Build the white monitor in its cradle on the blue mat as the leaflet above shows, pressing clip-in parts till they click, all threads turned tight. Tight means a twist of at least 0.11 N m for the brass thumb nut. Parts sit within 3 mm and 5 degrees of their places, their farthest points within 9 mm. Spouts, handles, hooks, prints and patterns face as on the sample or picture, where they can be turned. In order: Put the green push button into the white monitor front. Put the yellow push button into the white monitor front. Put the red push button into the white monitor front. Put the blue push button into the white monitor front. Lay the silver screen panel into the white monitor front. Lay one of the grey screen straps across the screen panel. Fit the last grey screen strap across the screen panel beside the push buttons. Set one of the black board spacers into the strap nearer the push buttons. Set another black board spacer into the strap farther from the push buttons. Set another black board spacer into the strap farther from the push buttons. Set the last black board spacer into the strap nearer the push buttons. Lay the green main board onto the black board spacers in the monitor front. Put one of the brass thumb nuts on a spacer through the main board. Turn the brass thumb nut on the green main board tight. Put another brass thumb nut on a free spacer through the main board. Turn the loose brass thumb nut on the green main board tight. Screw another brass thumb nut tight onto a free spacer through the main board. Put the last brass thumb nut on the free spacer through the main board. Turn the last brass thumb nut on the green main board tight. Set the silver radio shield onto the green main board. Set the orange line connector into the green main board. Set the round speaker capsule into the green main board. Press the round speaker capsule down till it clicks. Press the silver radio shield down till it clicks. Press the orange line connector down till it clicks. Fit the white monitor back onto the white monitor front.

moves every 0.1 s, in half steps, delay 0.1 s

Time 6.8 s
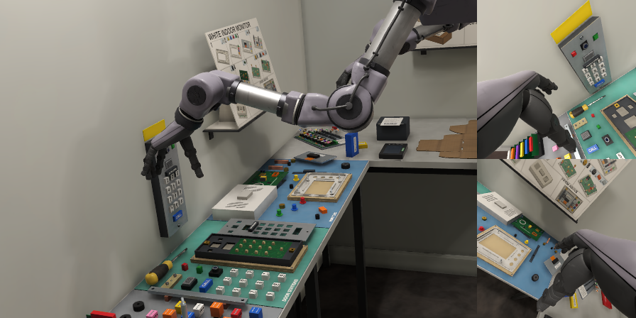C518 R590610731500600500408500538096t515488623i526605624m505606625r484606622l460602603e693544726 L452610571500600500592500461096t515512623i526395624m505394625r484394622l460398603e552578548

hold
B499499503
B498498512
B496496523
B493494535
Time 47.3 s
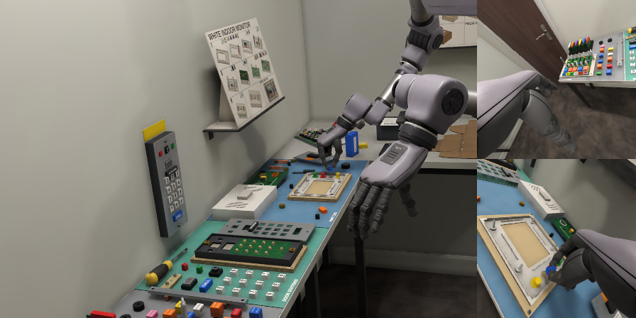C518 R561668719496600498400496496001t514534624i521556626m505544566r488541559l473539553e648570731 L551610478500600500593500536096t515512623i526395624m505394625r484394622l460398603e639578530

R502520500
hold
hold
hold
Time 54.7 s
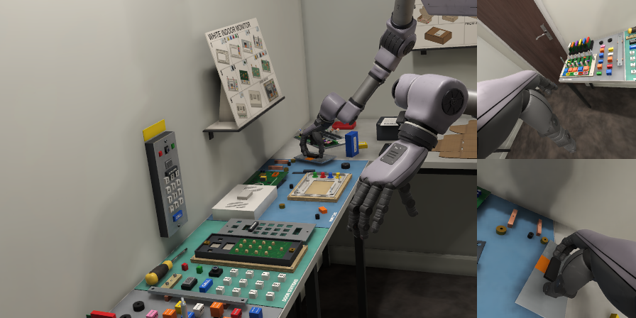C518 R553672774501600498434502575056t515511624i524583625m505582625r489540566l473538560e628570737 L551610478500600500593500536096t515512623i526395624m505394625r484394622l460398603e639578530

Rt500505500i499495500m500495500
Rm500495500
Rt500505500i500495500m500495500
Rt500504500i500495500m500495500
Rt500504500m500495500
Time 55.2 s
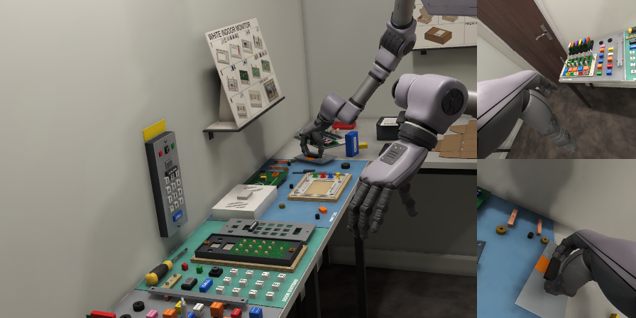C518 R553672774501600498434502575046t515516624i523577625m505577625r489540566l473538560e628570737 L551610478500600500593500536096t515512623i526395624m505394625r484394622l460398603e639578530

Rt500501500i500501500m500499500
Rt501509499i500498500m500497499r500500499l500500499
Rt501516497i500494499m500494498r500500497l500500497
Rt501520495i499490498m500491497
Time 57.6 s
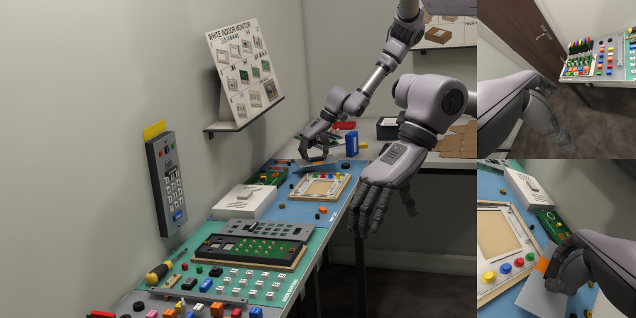C518 R552664735501600500401501483041t515519624i523575625m505575625r488542556l472539551e636563742 L551610478500600500593500536096t515512623i526395624m505394625r484394622l460398603e639578530

R498496450500462500500
R496496450500462500500
R496496450500462500500
R496494452500462500500
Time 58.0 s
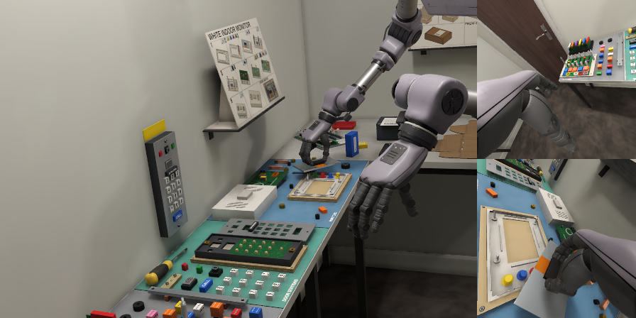C518 R551663724500600500410501456041t515519624i523575625m505575625r488542556l472539551e634563743 L551610478500600500593500536096t515512623i526395624m505394625r484394622l460398603e639578530

R498494450500462500500
R498494450498462500500
R498496452498462498500
R496496452500462500500
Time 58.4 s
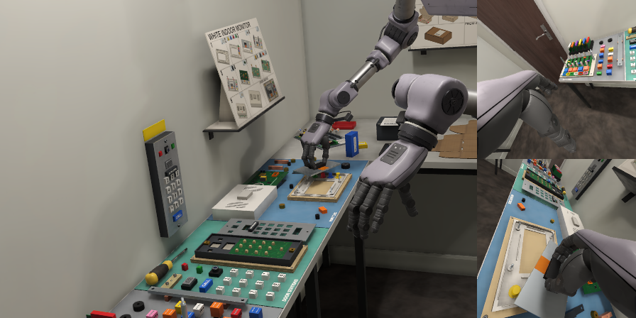C518 R551662713500600500425500433041t515519624i523575625m505575625r488542556l472539551e630565742 L551610478500600500593500536096t515512623i526395624m505394625r484394622l460398603e639578530

R496496450500462500500
R496496450500462500500
R495496454500466500500
R497502462500472500500
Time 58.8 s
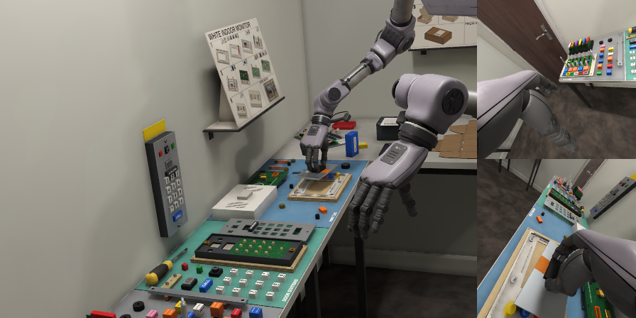C518 R550662703500600500447500415041t515519624i523575625m505575625r488542556l472539551e627569738 L551610478500600500593500536096t515512623i526395624m505394625r484394622l460398603e639578531

R499508472498476500500
R500522482498484500500
R499534488500492500500
R501536492500496498500
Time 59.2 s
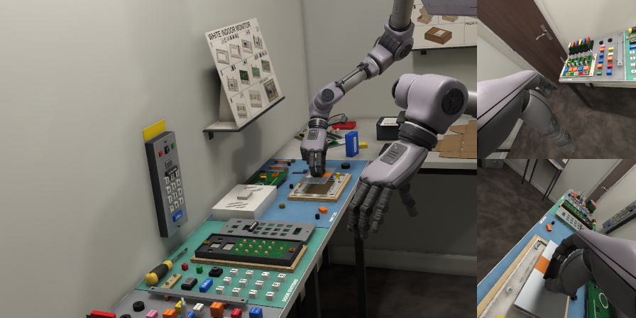C518 R550665697499600500460500408041t515519624i523575625m505575625r488542556l472539551e624575732 L551610478500600500593500536096t515512623i526395624m505394625r484394622l460398603e639578531

R500530496
R498518500
R500508500
hold
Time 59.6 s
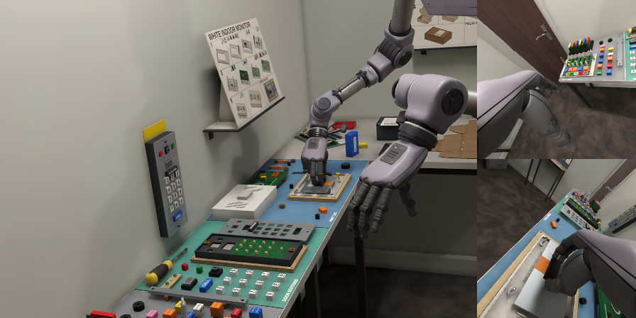C518 R550671696500600500461500408041t515519624i523575625m505575625r488542556l472539551e623577729 L551610478500600500593500536096t515512623i526395624m505394625r484394622l460398603e639578531

hold
hold
R500500502500500504500
R502500504501500506500
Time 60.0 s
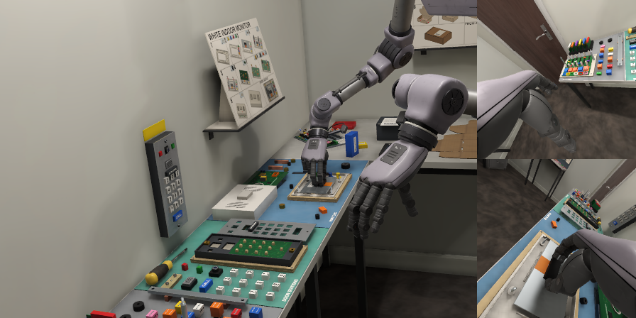C518 R550671696499600500461500408041t515519624i523575625m505575625r488542556l472539551e623577729 L551610478500600500593500536096t515512623i526395624m505394625r484394622l460398603e639578530

R504502503501498506500
R500504502
R500506500498500502500
R500506500
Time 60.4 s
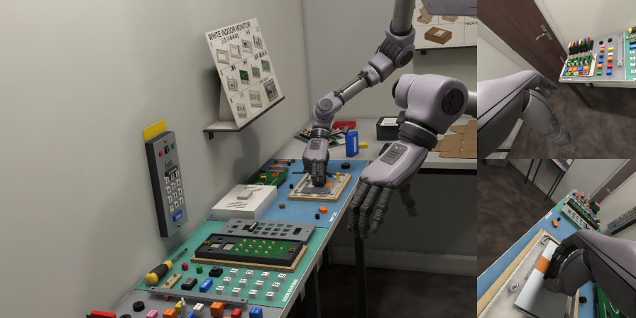C518 R550672697496600500462498408041t515519624i523575625m505575625r488542556l472539551e624577729 L551610478500600500593500536096t515512623i526395624m505394625r484394622l460398603e639578530

R500506500
hold
hold
hold
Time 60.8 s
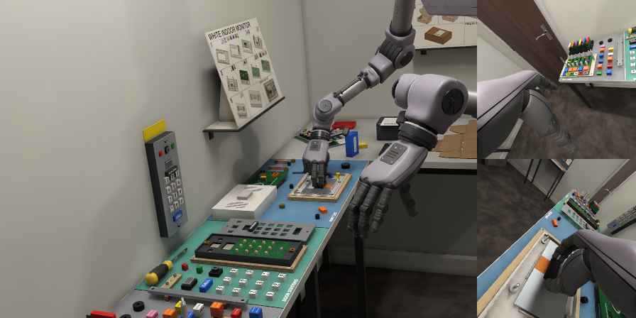C518 R550673697496600499462498408041t515519624i523575625m505575625r488542556l472539551e624578728 L551610478500600500593500536096t515512623i526395624m505394625r484394622l460398603e639578530

R500502502
hold
R502502502
hold
hold
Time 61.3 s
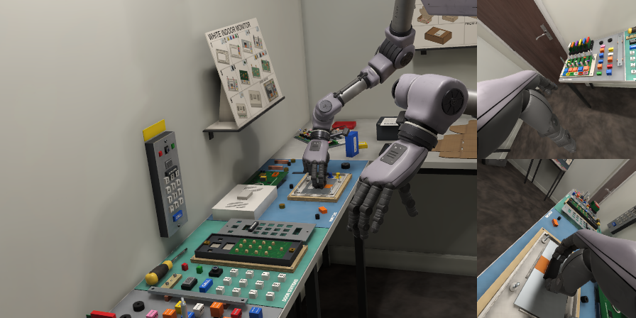C518 R550673697496600500462498408041t515519624i523575625m505575625r488542556l472539551e624578728 L551610478500600500593500536096t515512623i526395624m505394625r484394622l460398603e639578530

hold
R500504500t501510499i500495500m500494499
R500504500498502502500t501500500i500499500m500499500
Rt500499500i500501500m500501500
R502502500t500499500
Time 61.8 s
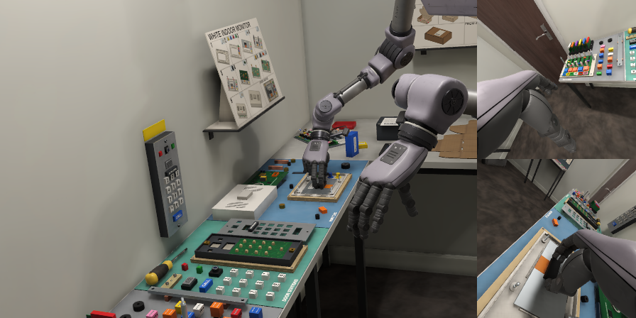C518 R550673697496600500461498408043t515518624i523576625m505576626r488542556l472539551e624578728 L551610478500600500593500536096t515512623i526395624m505394625r484394622l460398603e639578530

Rt500499500i500501500m500501500
R502498500500498500500i500501500
R500490500t500495500i500504500m500504500
R498478500
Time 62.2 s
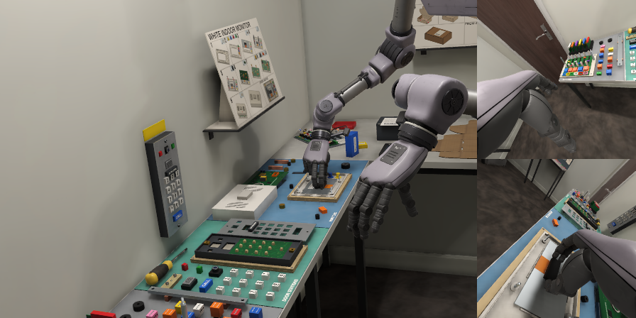C518 R551672697496600500462498408048t515516624i523578625m505578626r488542556l472539551e624577729 L551610478500600500593500536096t515512623i526395624m505394625r484394622l460398603e639578530

R500464500i500502500r500499502l500500501
R502456500r500499505l500499504
R500460500r500498506l501498505
R500472500r500499506l500498505
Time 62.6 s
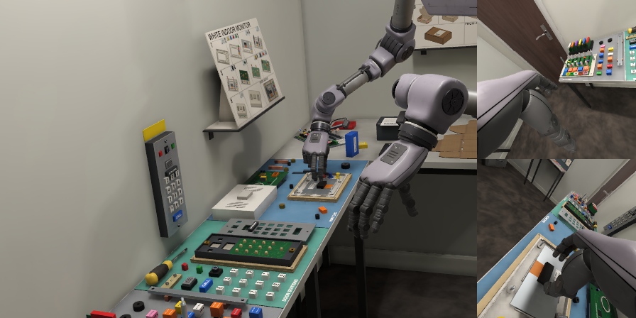C518 R550664697496600500462498408053t515512624i524580625m505581626r489541561l473538555e626572735 L551610478500600500593500536096t515512623i526395624m505394625r484394622l460398603e639578530

R500486500r500500505l500499504
R500496500l500500503
Rr500500502
hold
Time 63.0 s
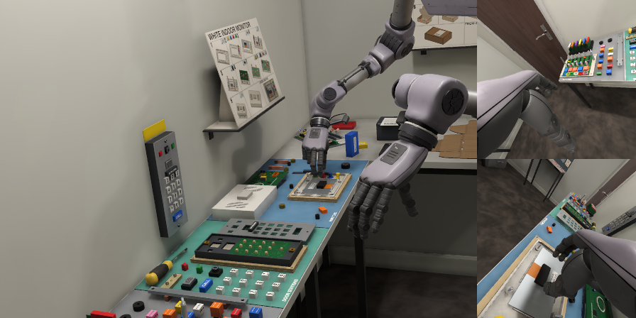C518 R550662697496600500462498408053t515512624i524580625m505581626r489540566l473537559e626571736 L551610478500600500593500536096t515512623i526395624m505394625r484394622l460398603e639578530

Ri500501500
Rt500498501i500504501m500495498
Rt500490501i501512501m500478488
Rt500482500i501518500m500466469
Rt501480499i502518499m500470460
Rt500485498i501512498m500487467
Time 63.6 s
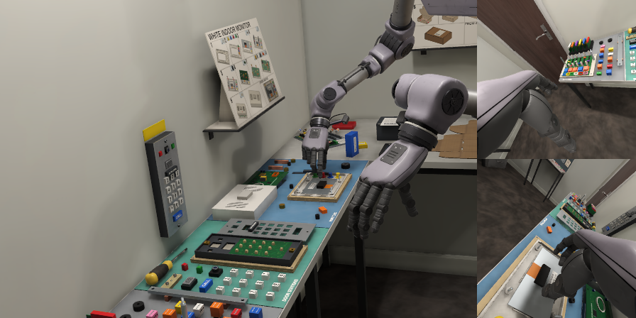C518 R550662697496600500462498408060t515499625i525596626m505551603r489540566l473537559e626571736 L551610478500600500593500536096t515512623i526395624m505394625r484394622l460398603e639578530

Rm500496480
Rm500499491
Rm500499495
R500500502t500501500i499495501m500500498
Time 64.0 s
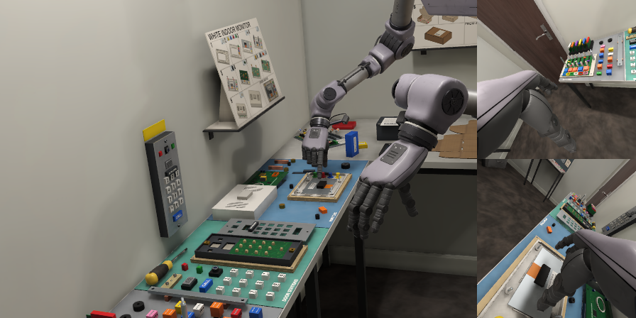C518 R550662697496600500462498408071t515488623i526604625m505543576r489540566l473537559e626571736 L551610478500600500593500536096t515512623i526395624m505394625r484394622l460398603e639578530

R499500506500508500500t500505501i499491501
R499500512500516500500t500508501i499489501
R498502520500522500500t500510501i499489500
R497504529500526500500t500510500i499490500
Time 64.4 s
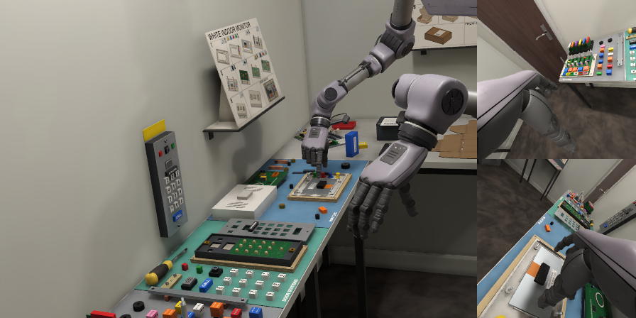C518 R550662699496600500455498411059t515494624i525594626m505543574r489540566l473537559e627570737 L551610478500600500593500536096t515512623i526395624m505394625r484394622l460398603e639578530

R498504532498530500500t500510500i499490500
R498504534498534500500t500511500i499495500
R496506537500536498500t500506500i499495500
R496506537500538498500t500505500i500496500
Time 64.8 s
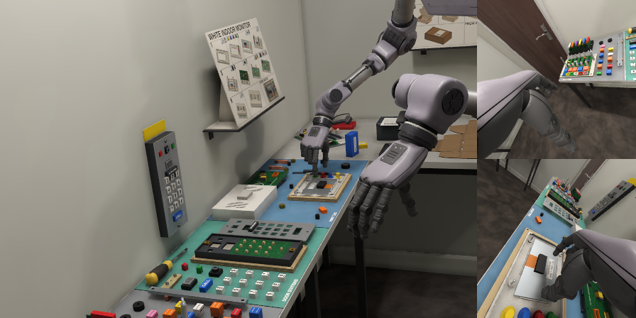C518 R549663706496600500435497424041t515507624i524583626m505543574r489540566l473537559e630568739 L551610478500600500593500536096t515512623i526395624m505394625r484394622l460398603e639578530

R496504537500536500500t500504500
R496504537500536500500
R496506537500536500500t500499500i500499500
R496506537500538500500t500504500i499494499m500500499r500500499
